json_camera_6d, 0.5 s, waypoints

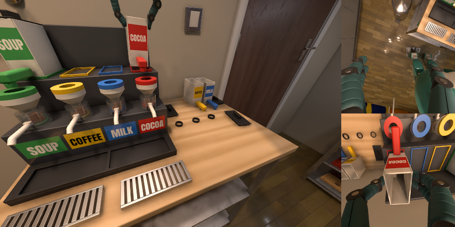R -95 -258 317, -17 71 69, -93 10 -34, 48, tips 0 -33 145, 12 33 147, -12 33 146. L -364 26 -188, 0 85 52, 79 -32 52, 126, tips 0 75 145, 12 -74 147, -12 -74 147. Base. Head -38 31. Camera 286, 0 -85 -52
{"right": {"position": [-0.095, -0.258, 0.317], "rotation": [0.312, 0.699, -0.643, -0.935, 0.104, -0.340], "gripper": 0.048, "thumb": [0.000, -0.033, 0.145], "index": [0.012, 0.033, 0.147], "middle": [-0.012, 0.033, 0.146]}, "left": {"position": [-0.364, 0.026, -0.188], "rotation": [-0.614, -0.411, 0.674, 0.789, -0.321, 0.523], "gripper": 0.126, "thumb": [0.000, 0.075, 0.145], "index": [0.012, -0.074, 0.147], "middle": [-0.012, -0.074, 0.147]}, "base": [0.000, 0.000, 0.000], "head": [-0.661, 0.547]}

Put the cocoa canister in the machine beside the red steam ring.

{"right": {"position": [-0.087, -0.248, 0.316], "rotation": [0.306, 0.714, -0.629, -0.930, 0.083, -0.358], "gripper": 0.033, "thumb": [0.000, -0.013, 0.140], "index": [0.012, 0.016, 0.143], "middle": [-0.012, 0.016, 0.143]}, "left": {"position": [-0.364, 0.026, -0.188], "rotation": [-0.614, -0.411, 0.674, 0.789, -0.321, 0.523], "gripper": 0.126, "thumb": [0.000, 0.075, 0.145], "index": [0.012, -0.074, 0.147], "middle": [-0.012, -0.074, 0.147]}, "base": [0.000, 0.000, 0.000], "head": [-0.661, 0.547]}
